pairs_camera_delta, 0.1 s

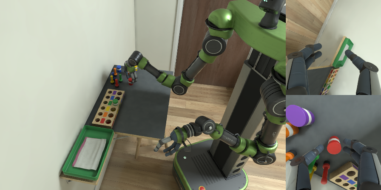R -92 -117 1572, 0 73 69, 63 54 -56, 50, tips 0 -34 145, 12 33 146, -12 33 147. L 91 265 1004, -67 67 32, -67 -35 -66, 60, tips 0 39 145, 12 -38 146, -12 -38 147. Base. Camera 1045, 0 -72 -69

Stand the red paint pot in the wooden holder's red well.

R: position x=+0 y=+1 z=+1 grip=-1 thumb thumb_x=+0 thumb_y=+2 thumb_z=+0 index index_x=+0 index_y=-2 index_z=+0 middle middle_x=+0 middle_y=-2 middle_z=+0 | L: position x=+0 y=+0 z=+0 grip=+1 thumb thumb_x=+0 thumb_y=+0 thumb_z=+0 index index_x=+0 index_y=+0 index_z=+0 middle middle_x=+0 middle_y=+0 middle_z=+0 | base forward=+0 left=+0 turn_left=+0.0
